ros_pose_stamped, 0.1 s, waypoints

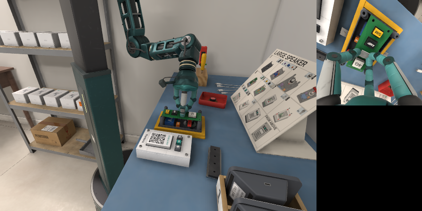R 119 -360 919, -1 0 -100, 76 65 0, 14, tips 0 -33 152, 6 3 153, -5 3 153. Base. Camera -290 -746 1239, 52 71 -48, 81 -59 0
pose: {position: {x: 0.1190, y: -0.3598, z: 0.9188}, orientation: {x: -0.419, y: -0.908, z: 0.001, w: 0.003}}
gripper: {position: 0.0137}
thumb: {thumb_x: 0.0000, thumb_y: -0.0326, thumb_z: 0.1517}
index: {index_x: 0.0059, index_y: 0.0034, index_z: 0.1531}
middle: {middle_x: -0.0053, middle_y: 0.0031, middle_z: 0.1532}
base: {forward: 0.0000, left: 0.0000, turn_left: 0.000}

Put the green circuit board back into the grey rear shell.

pose: {position: {x: 0.1190, y: -0.3600, z: 0.9151}, orientation: {x: -0.419, y: -0.908, z: 0.000, w: 0.003}}
gripper: {position: 0.0180}
thumb: {thumb_x: 0.0000, thumb_y: -0.0212, thumb_z: 0.1479}
index: {index_x: -0.0130, index_y: -0.0075, index_z: 0.1401}
middle: {middle_x: 0.0136, middle_y: -0.0079, middle_z: 0.1402}
base: {forward: 0.0002, left: 0.0000, turn_left: 0.000}
